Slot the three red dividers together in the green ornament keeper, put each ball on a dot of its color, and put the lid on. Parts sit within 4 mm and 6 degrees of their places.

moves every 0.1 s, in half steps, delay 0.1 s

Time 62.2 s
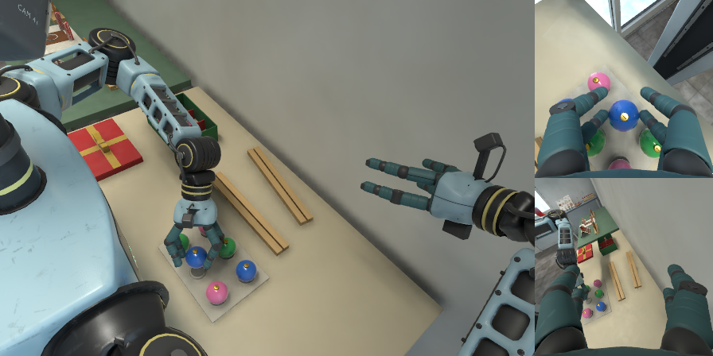C549 R562598341454545577589530535112t519434631i519566631m481566631r481434631e545614250 L475662337498582443400500503042t519529631i519471631m481470632r481530631e423601419

L532438600500474500500m500504499r500496499
L537458614500462500500
L538478620500456500500
L538490620500452500500m500504499
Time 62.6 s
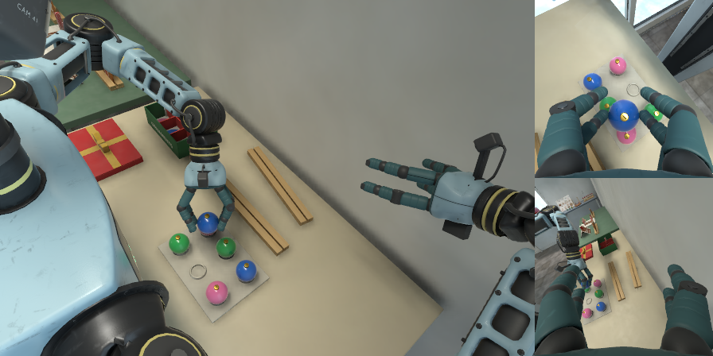C549 R562598341454545577589530535112t519434631i519566631m481566631r481434631e545614250 L482652353508582444401500487042t519529631i519471631m481470631r481530631e413595422

L538498620502452499500
L538500620502452499500r500496499
L536500621502452499500m500505499e472494498
L531500621503452501500r500495499e475490499
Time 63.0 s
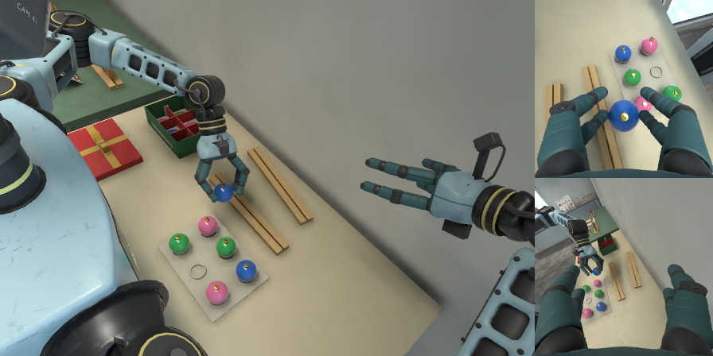C549 R562598341454545577589530535112t519434631i519566631m481566631r481434631e545614250 L489651374523582448408500460042t519529631i519471631m481470631r481530631e404594422

L525500622503450501500
L519500623502450499500
L513500623502452499500
L504500623502452499500
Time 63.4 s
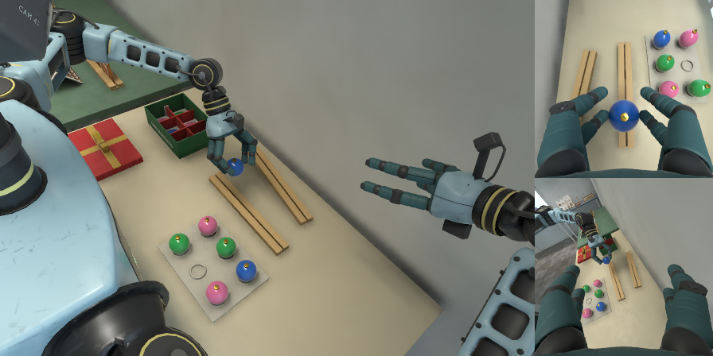C549 R562598341454545577589530535112t519434631i519566631m481566631r481434631e545614250 L494651396537583457424500435042t519529631i519471631m481470631r481530631e399593422

L492500623502452499500
L478500621500450500500r500494500
L460500616500452500500
L445498610503452501500m500506500
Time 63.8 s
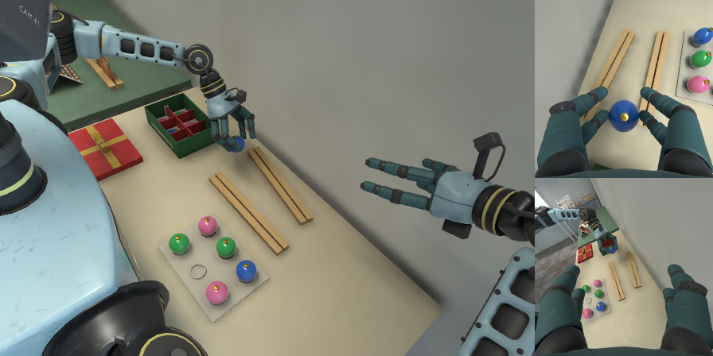C549 R562598342454545577589530535112t519434631i519566631m481566631r481434631e545614250 L493651417547582469445500416042t519529631i519471631m481470631r481530631e394593421

L428498601503452501500m500506499r500494499
L416500591503452501500
L408502584500454500500
L408506580500458500500
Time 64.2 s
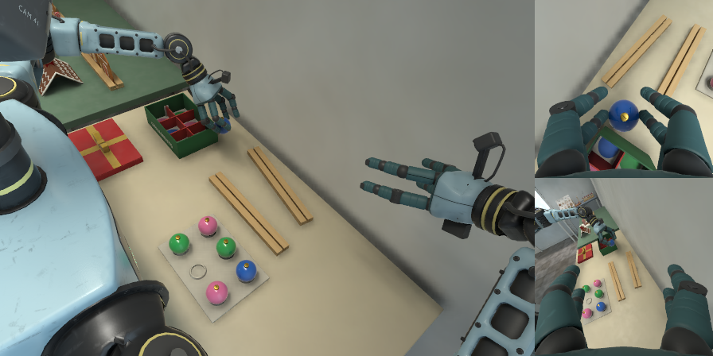C549 R562598342454545577589530535112t519434631i519566631m481566631r481434631e545614250 L482651435554583484471500404042t519529631i519471631m481471631r481529632e383593418

L417510571500468500500r500493498
L429514560501478502500
L448520544
L465522529m500507499
